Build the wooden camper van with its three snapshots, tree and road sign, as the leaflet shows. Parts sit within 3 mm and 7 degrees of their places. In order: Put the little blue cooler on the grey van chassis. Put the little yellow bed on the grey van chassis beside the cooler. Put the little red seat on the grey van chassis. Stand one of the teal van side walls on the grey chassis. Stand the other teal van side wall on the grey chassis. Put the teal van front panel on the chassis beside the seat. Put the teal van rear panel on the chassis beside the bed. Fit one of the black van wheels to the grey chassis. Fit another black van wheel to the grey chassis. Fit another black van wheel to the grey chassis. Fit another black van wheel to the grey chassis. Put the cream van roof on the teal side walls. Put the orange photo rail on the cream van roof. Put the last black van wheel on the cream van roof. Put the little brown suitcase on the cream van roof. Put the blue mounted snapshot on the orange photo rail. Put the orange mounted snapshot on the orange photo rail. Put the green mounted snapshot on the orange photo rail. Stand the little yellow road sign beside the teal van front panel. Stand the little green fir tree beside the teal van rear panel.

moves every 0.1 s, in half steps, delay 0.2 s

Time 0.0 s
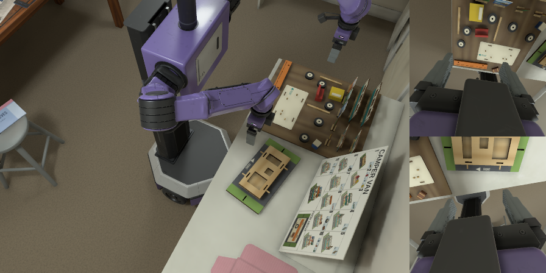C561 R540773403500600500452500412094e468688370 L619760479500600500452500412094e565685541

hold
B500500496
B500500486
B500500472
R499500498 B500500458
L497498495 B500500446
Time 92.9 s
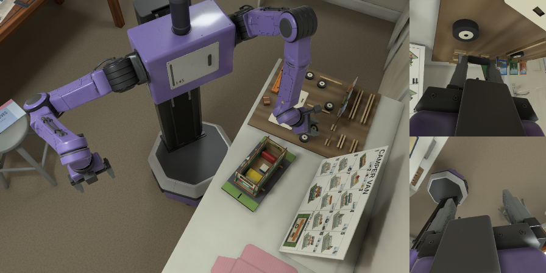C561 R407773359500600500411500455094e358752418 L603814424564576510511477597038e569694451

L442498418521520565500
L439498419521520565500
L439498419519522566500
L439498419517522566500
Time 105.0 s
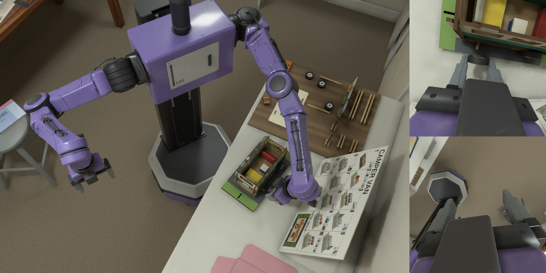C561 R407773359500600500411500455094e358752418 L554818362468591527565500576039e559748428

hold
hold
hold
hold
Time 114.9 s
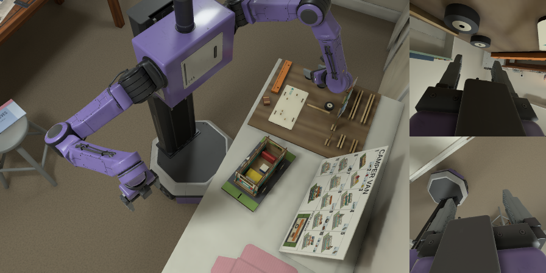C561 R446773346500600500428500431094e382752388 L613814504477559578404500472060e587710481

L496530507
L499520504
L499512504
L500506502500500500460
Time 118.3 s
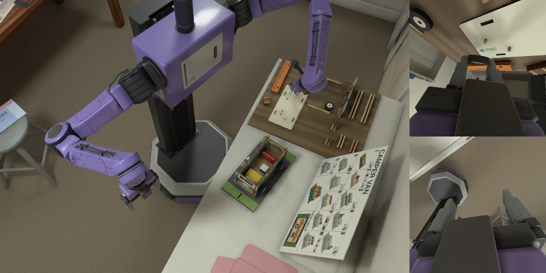C561 R446773346500600500428500431094e382752388 L589813478498588548411520460039e599722522

L396504378446486468500e494480414
L396506378445486470500e488482396
L396510378443486472500e478484379
L396512378443486472500e467486364
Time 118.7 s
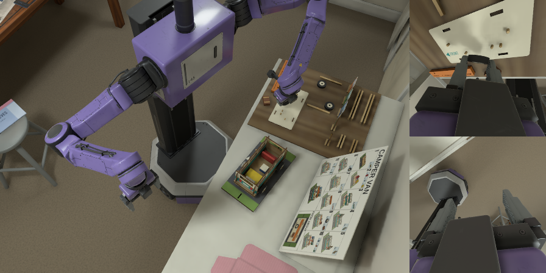C561 R446773346500600500428500431094e382752388 L574813458513596523418524447039e599718509

L393516381443486474500e453494353
L391516383442486476500e440504348
L390516385442486478500e424510346
L394514386442488478500e411518351
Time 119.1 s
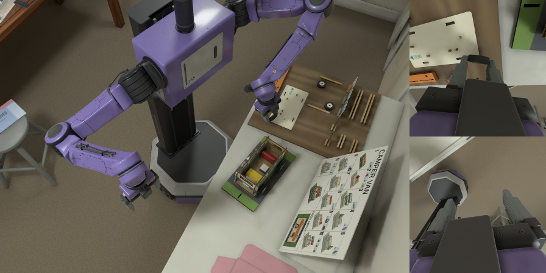C561 R446773346500600500428500431094e382752388 L558815440529596496427519435039e592717486

L408516395447490483500e415536374
L430518407454492485500e429542403
L460520427465494490500e452542437
L487520443
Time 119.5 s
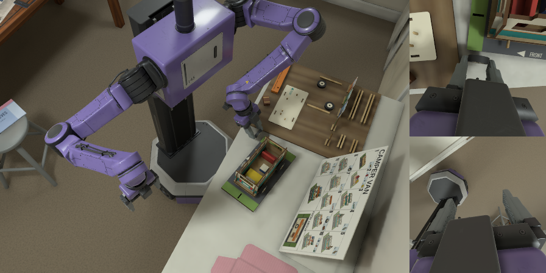C561 R446773346500600500428500431094e382752388 L544817424540588474433509426039e582719469

L503518464488500497500
L510514476494500499500
L509510488
hold
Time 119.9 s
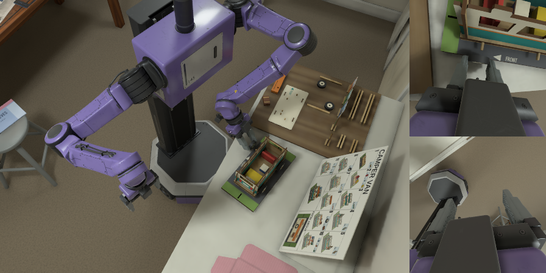C561 R446773346500600500428500431094e382752388 L540821413545581463435501424038e576725461

hold
hold
hold
L500502500
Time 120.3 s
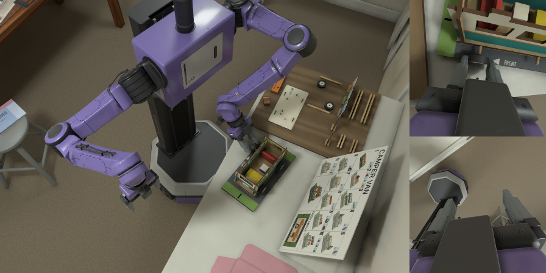C561 R446773346500600500428500431094e382752388 L541822412545581462435500424038e576725461

L500504498501500502500
L501504496
L503504495
L505502495
L505500495
L505500497
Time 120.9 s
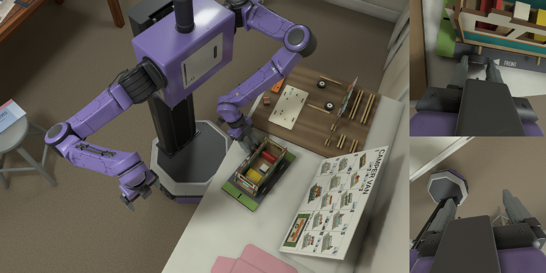C561 R446773346500600500428500431094e382752388 L541822412544581462435500424038e577726461

L505500497
L507500498
L507500496
L508500492
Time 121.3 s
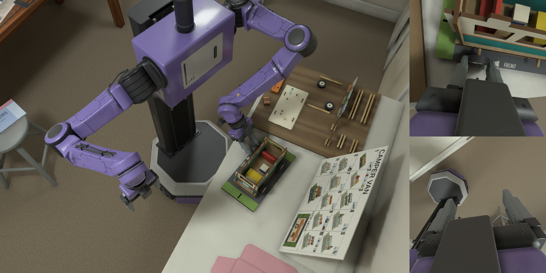C561 R446773346500600500428500431094e382752388 L542822411544581462435500424038e577726461

L511500490
L513500489
L511500490
hold
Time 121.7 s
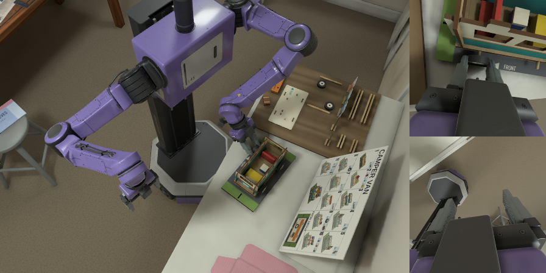C561 R446773346500600500428500431094e382752388 L543822410544581462435500424038e578726462

hold
hold
hold
L500500500500500500513
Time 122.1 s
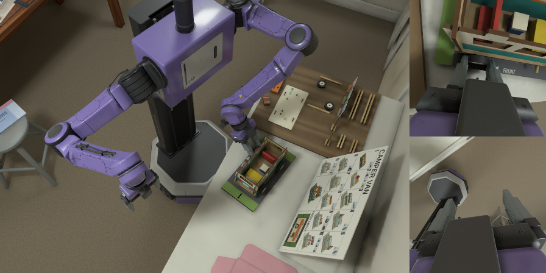C561 R446773346500600500428500431094e382752388 L544822409544581462435500424038e578726462

hold
hold
hold
L500498500
L497492503
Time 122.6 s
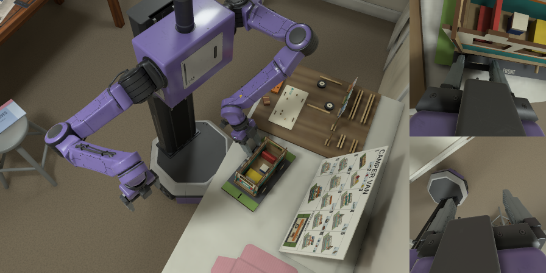C561 R446773346500600500428500431094e382752388 L544822409544581462435500424051e578726462

L494486507
L488472516500500498500e499482504
L485462527505502497503e502474509
L495456544514510491500
